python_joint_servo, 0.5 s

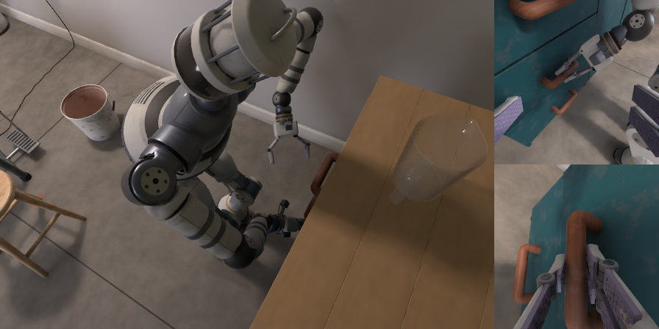R joints 77 2 43 70 148 -45 -113, 358 77 53, 56 55 -62, 75 0 67, 23. L joints 91 79 30 123 82 -37 -47, 212 207 214, 51 -66 -55, -79 -61 0, 120. Torso joints 314. Camera 438 -368 1220, -31 41 -86, 86 50 -6
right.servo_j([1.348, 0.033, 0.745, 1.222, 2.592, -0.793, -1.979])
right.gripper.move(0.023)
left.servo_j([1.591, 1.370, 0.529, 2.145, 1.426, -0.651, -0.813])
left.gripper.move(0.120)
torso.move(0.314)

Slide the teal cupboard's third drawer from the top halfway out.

right.servo_j([1.312, 0.074, 0.718, 1.513, 2.737, -0.891, -2.057])
right.gripper.move(0.001)
left.servo_j([1.593, 1.374, 0.529, 2.148, 1.425, -0.649, -0.815])
